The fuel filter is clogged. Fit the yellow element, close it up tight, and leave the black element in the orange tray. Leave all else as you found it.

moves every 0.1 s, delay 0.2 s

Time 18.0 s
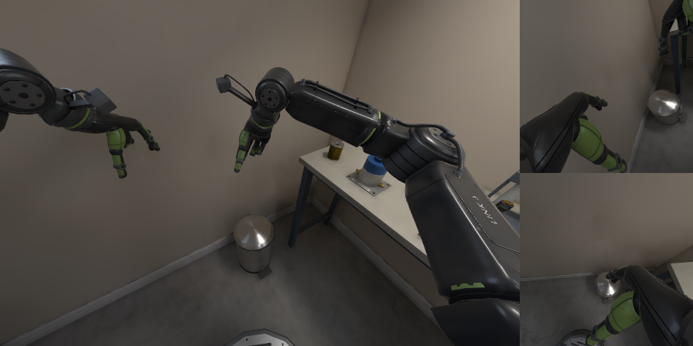C541 R484574348468590471500531595096t515488623i523606624m506606625r490540566l478539560e571542313 L425563337501600500485500401096t515511623i524396625m506395625r490460566l479461560e374543259 E494540

R496496502509503488500e480472495
R499495503509503489500e480475495
R501495503509503490500e483479494
R501494504508503491500e485480493
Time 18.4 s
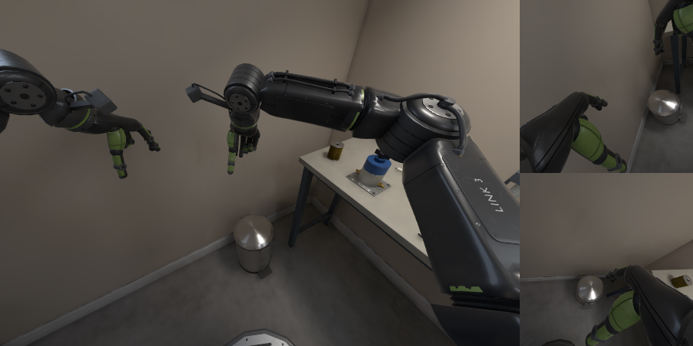C541 R483573350485598484508517598096t515488623i523606624m506606625r490540566l478539560e562529311 L425563337501600500485500401096t515511623i524396625m506395625r490460566l479461560e375543259 E494540

R502494504507503492500e486484494
R502494503506502494500e489487495
R503495503505502495500e492489495
R503495502504502497500e493492496
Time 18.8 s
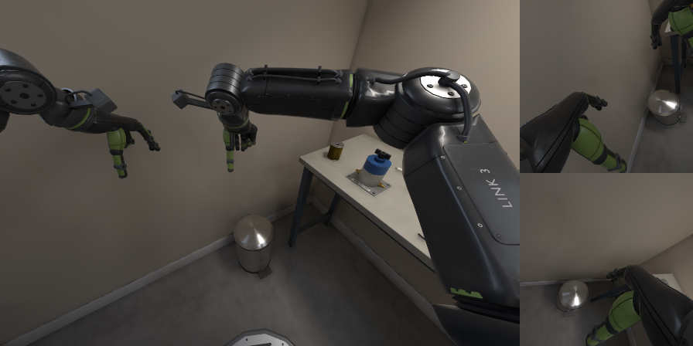C541 R483571352496600495514505599096t515488623i523606624m506606625r490540566l478539560e557522308 L425563337501600500485500401096t515511623i524396625m506395625r490460566l479461560e375543259 E494540

R503496501503501498500e495494497
Re497498499
R501498499501500499500
R501499499
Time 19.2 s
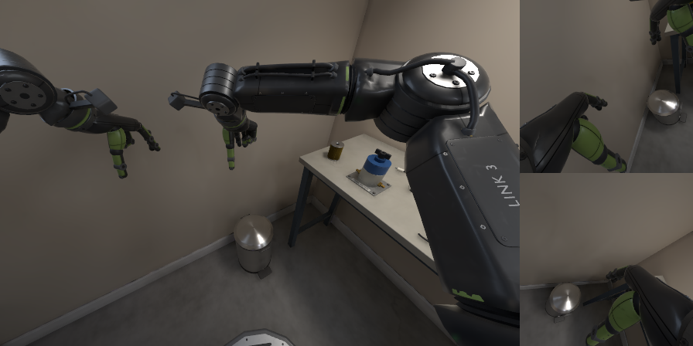C541 R484569353500600500515500599096t515488623i523606624m506606625r490540566l478539560e555519307 L425563337501600500485500401096t515511623i524396625m506395625r490460566l479461560e375543259 E494540

hold
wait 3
R502498498
hold
hold
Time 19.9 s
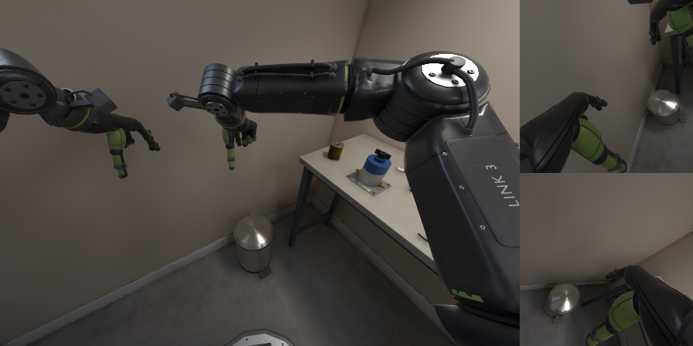C541 R484569353500600500516500599096t515488623i523606624m506606625r490540566l478539560e555519307 L425563337501600500485500401096t515511623i524396625m506395625r490460566l479461560e375543259 E494540

hold
B501500499
B504499493
B509498482
L502499501500501501500 B515496470
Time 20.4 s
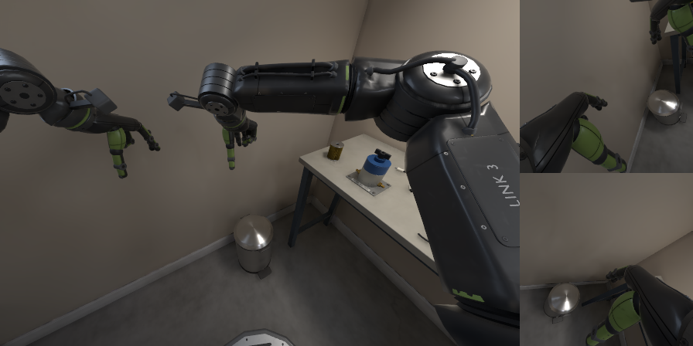C541 R484569353501600500516500599096t515488623i523606624m506606625r490540566l478539560e555519307 L425563337501600500485500401096t515511623i524396625m506395625r490460566l479461560e375543260 E494540

B521495459
B526494450
B530492442
R501499499 B533491435
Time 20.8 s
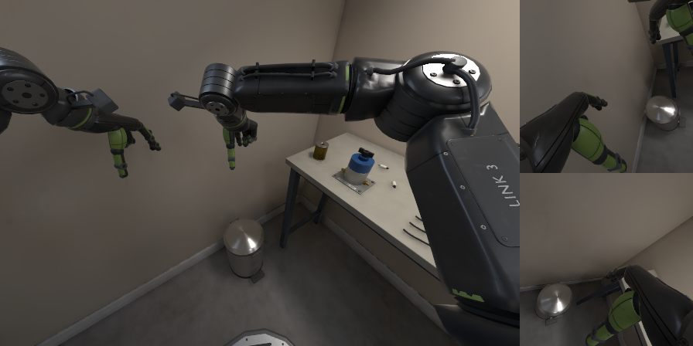C541 R484569354501600500516500599096t515488623i523606624m506606625r490540566l478539560e555519307 L425563337500600500484500401096t515511623i524396625m506395625r490460566l479461560e375543260 E494540

B536490429
B538489425
B539488422
B539488421
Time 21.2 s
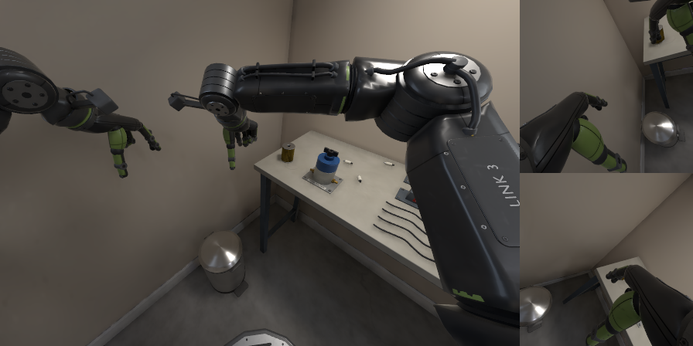C541 R485569353501600500516500599096t515488623i523606624m506606625r490540566l478539560e556519307 L425563337500600500484500401096t515511623i524396625m506395625r490460566l479461560e375543260 E494540

B539489422
B538490425
B536490430
B533491435
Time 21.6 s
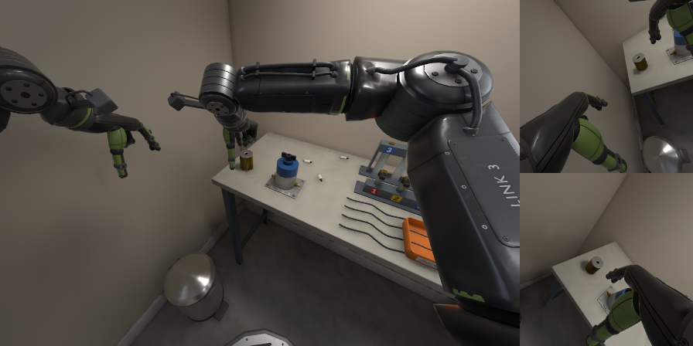C541 R484569353500600500516500599096t515488623i523606624m506606625r490540566l478539560e555519306 L425563337500600500484500401096t515511623i524396625m506395625r490460566l479461560e375543259 E494540

B529492442
B525493450
B520494460
B515496471
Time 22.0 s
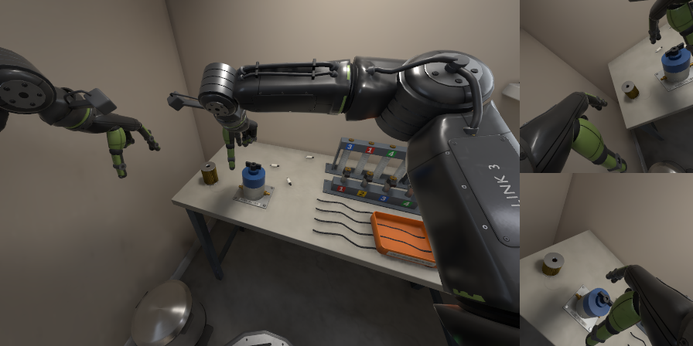C541 R484569353500600500516500599096t515488623i523606624m506606625r490540566l478539560e555518306 L425563336500600500484500401096t515511623i524396625m506395625r490460566l479461560e375543258 E494540

B510498481
hold
L500499498
hold
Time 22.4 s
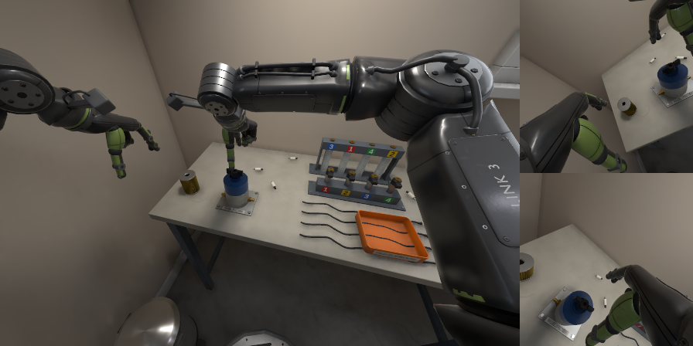C541 R484569352500600500516500599096t515488623i523606624m506606625r490540566l478539560e555518306 L425563336500600500484500401096t515511623i524396625m506395625r490460566l479461560e374543258 E494540

hold
hold
hold
hold
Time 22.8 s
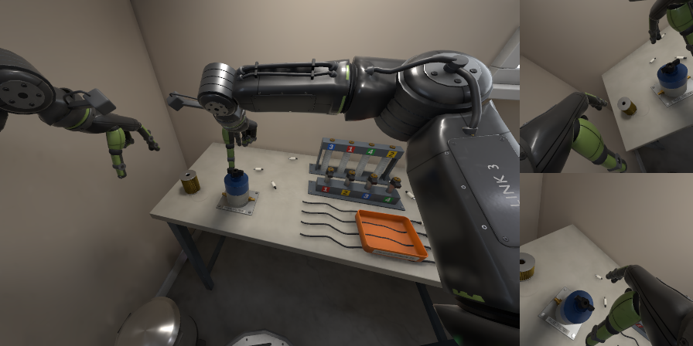C541 R484569353501600500516500599096t515488623i523606624m506606625r490540566l478539560e555519307 L425563337500600500484500401096t515511623i524396625m506395625r490460566l479461560e375543260 E494540

hold
hold
R501505509t500511501i500492501m500488500
R500511522
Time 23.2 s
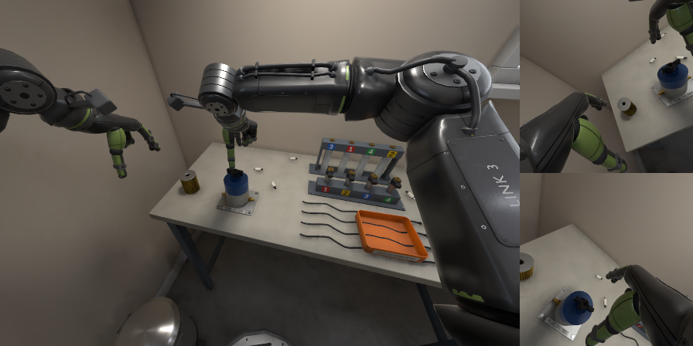C541 R484569353500600500516500599096t515488623i523606624m506606625r490540566l478539560e555519307 L425563337500600500484500401096t515511623i524396625m506395625r490460566l479461560e375543259 E494540

R499516530500499500500t500507501i501493501m500495500
R499518532i501499500m501500500
R499520526500499501500t500507501i500496501m500496500r500500499l500501499
R500521519t500502500i500497500m500497500r500500501
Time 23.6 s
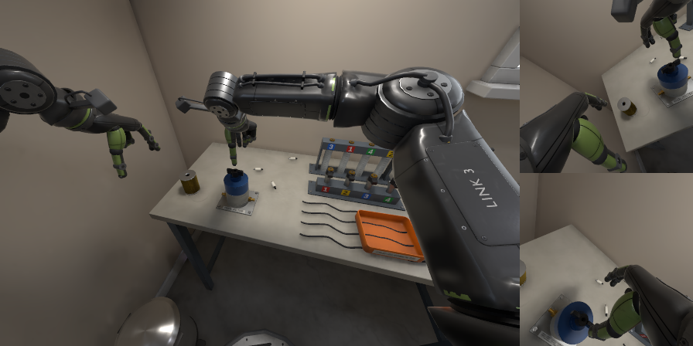C541 R484576365501600500515500599085t515497625i524597626m506597625r490540566l478539560e551525310 L425563337500600500484500401096t515511623i524396625m506395625r490460566l479461560e375543259 E494540

R501521510t500510501i499495501m500496500r500500499e495512504
R500518502t500498499i500500499m500501500r500500501l501500501e498508502
R494511498m500501500e493505501
R489503498
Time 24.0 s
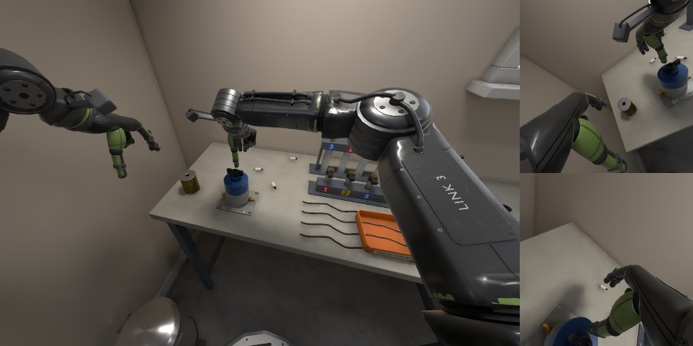C541 R483585370500600499514500599074t515504625i523593626m506593625r490540566l478540559e549531311 L425563337500600500484500401096t515511623i524396625m506395625r490460566l479461560e375543259 E494540

R487499495
R488499490t500499500
R492498484
R496498479
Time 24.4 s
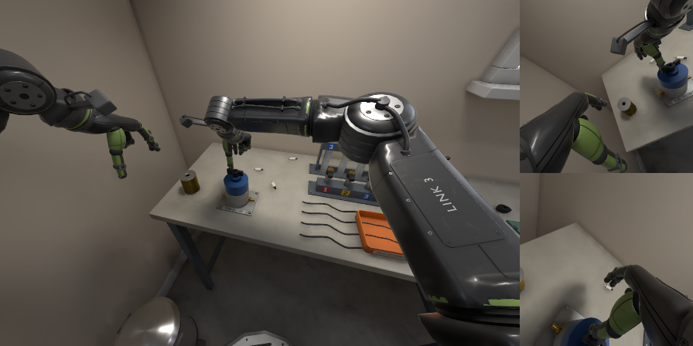C541 R478586369500600500514500599079t514501624i524594625m506594625r490540567l479539560e545531311 L425563337500600500484500401096t515511623i524396625m506395625r490460566l479461560e375543259 E494540

R505498477t501497500
R515499479t500495500
R523499488
R527499500500499500500t498496499e523496499
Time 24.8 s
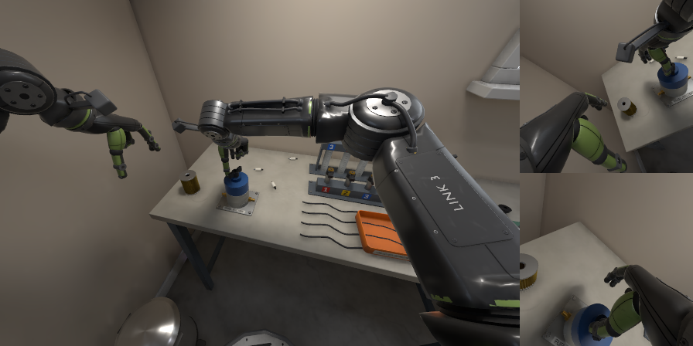C541 R479586360500600500514500599079t517501625i524595625m506594625r490540567l479539560e549529311 L425563337500600500484500401096t515511623i524396625m506395625r490460566l479461560e375543259 E494540

R523499512t497497499 L502499500
R515498520t496499499
R502498524t496502500
R490498523t496504501
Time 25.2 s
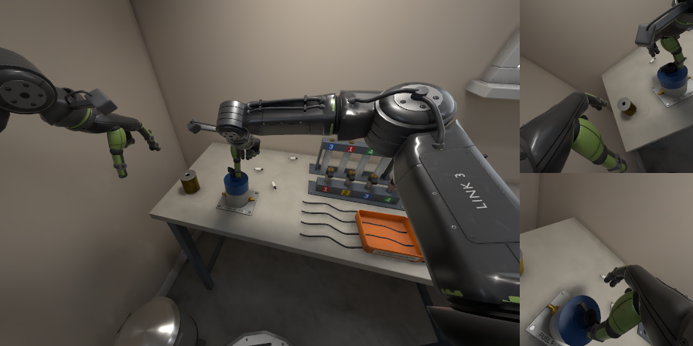C541 R487586364500600500514500599086t517494624i524595625m506594625r490540567l479539560e556529311 L425563337500600500484500401096t515511623i524396625m506395625r490460566l479461560e375543260 E494540

R481499514t498505501
R476499502t502506501
R477498489t505505501
R483499478t507502501e489494497
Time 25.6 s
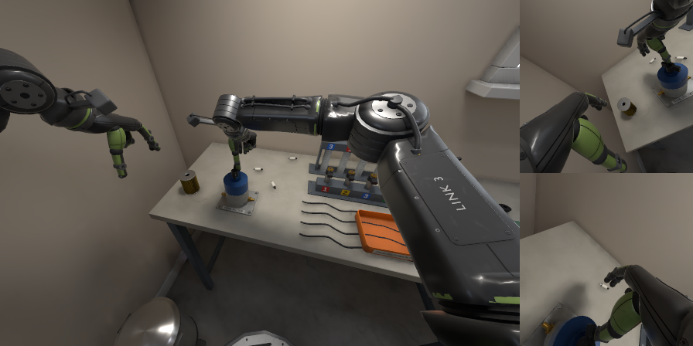C541 R481586370500600500513500599081t508499624i524595625m506594625r490540567l479539560e547532312 L425563337500600500484500401096t515511623i524396625m506395625r490460566l479461560e374543259 E494540

R496499473t507499500
R509499473t506496500
R520498482t503494499
R526499493t500494499
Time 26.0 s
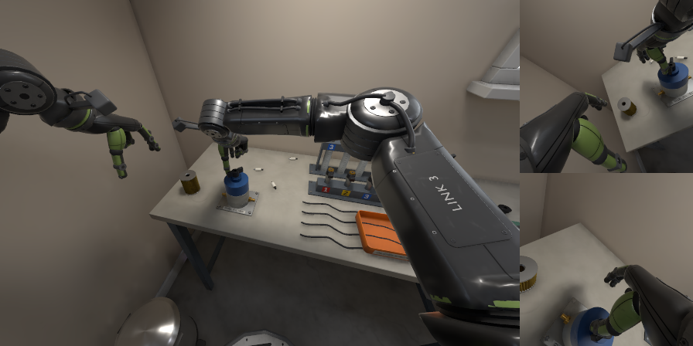C541 R478586361500600500513500599075t518504625i524595625m506594625r490540567l479539560e549529311 L425563337500600500484500401096t515511623i524396625m506395625r490460566l479461560e375543259 E494540

R525499507t497494499
R519499517t495496499
R508499523t494499500
R497498524t493502500e485506502
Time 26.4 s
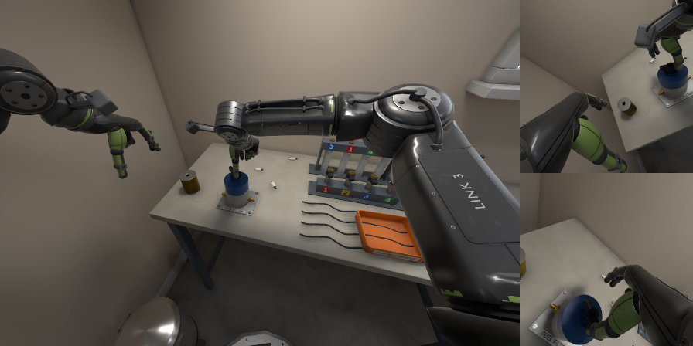C541 R487586363500600500514500599085t520495624i524595625m506594625r490540567l479539560e556529311 L425563337500600500484500401096t515511623i524396625m506395625r490460566l479461560e375543259 E494540

R485498518t496504501e475504501
R477498509t500506501
R475499495t504505501
R478499483t507503501
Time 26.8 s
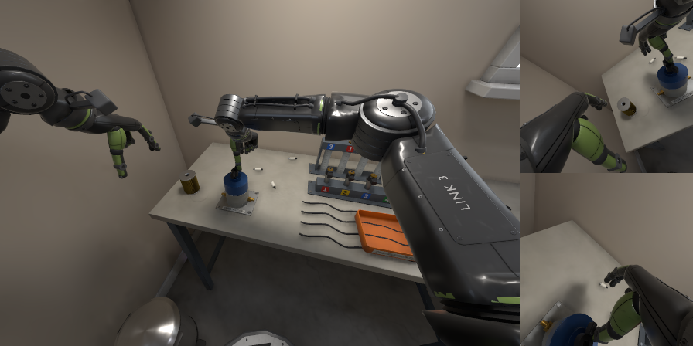C541 R482586370500600500513500599082t508498624i524595625m506594625r490540567l479539560e548531312 L425563337500600500484500401096t515511623i524396625m506395625r490460566l479461560e374543259 E494540

R490499475t508500501
R502498472t507498500
R515498478t504496500
R524499488t501494499e521493499
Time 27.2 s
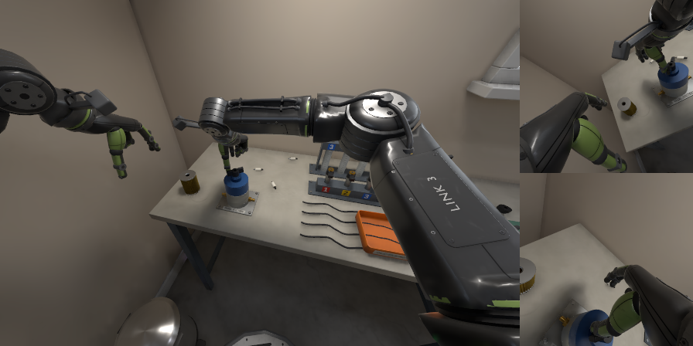C541 R478586362500600500513500599075t517504625i524595625m506594625r490540567l479539560e548530311 L425563337500600500484500401096t515511623i524396625m506395625r490460566l479461560e375543259 E494540

R526499501t498494499
R522499512t496495499
R513499520t494498500
R503499525t493501500
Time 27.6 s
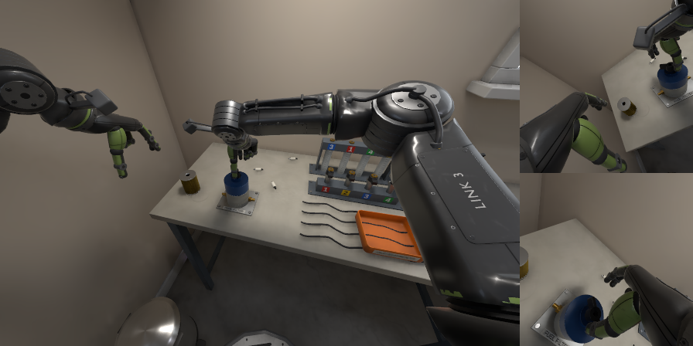C541 R486585362500600500513500599083t520496624i524595625m506594625r490540567l479539560e556528311 L425563337500600500484500401096t515511623i524396625m506395625r490460566l479461560e375543259 E494540

R490498522t494505501
R480498515t498507501
R475499502t502507501
R476499489t506505501
